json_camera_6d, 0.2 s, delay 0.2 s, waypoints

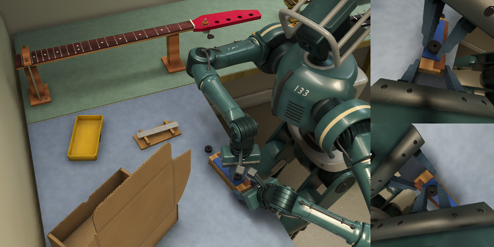R 162 162 1318, 0 70 71, -100 7 -6, 24. L 187 203 1328, -37 0 93, 84 -43 33, 58. Base. Camera 1116, -1 -70 -72
{"right": {"position": [0.162, 0.162, 1.318], "rotation": [0.091, 0.711, -0.697, -0.996, 0.066, -0.063], "gripper": 0.024}, "left": {"position": [0.187, 0.203, 1.328], "rotation": [-0.403, -0.901, -0.160, 0.838, -0.434, 0.331], "gripper": 0.058}, "base": [0.000, 0.000, 0.000]}

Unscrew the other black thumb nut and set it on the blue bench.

{"right": {"position": [0.162, 0.162, 1.319], "rotation": [0.148, 0.707, -0.692, -0.989, 0.107, -0.103], "gripper": 0.022}, "left": {"position": [0.187, 0.206, 1.329], "rotation": [-0.402, -0.903, -0.148, 0.840, -0.429, 0.333], "gripper": 0.055}, "base": [0.000, 0.000, 0.000]}
